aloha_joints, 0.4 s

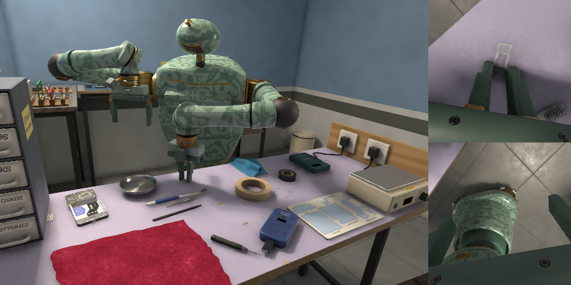R joints 128 50 -83 130 -109 122 -140, 411 -184 176, 0 -1 -100, 1 -100 1, 110. L joints 109 17 -96 109 -124 101 -135, 469 20 12, 1 -1 -100, 26 97 0, 17. Torso joints 143. Base. Camera 1220 203 419, -93 -12 -34, -14 99 5
[1.894, 0.305, -1.679, 1.894, -2.170, 1.762, -2.356, 0.16, 2.229, 0.868, -1.446, 2.273, -1.906, 2.128, -2.440, 1.00, 0.143, 0.000, 0.000, 0.000]

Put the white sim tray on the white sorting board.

[1.939, 0.335, -1.635, 1.919, -2.138, 1.820, -2.262, 0.14, 2.229, 0.868, -1.446, 2.274, -1.906, 2.129, -2.439, 1.00, 0.143, 0.000, 0.000, 0.000]
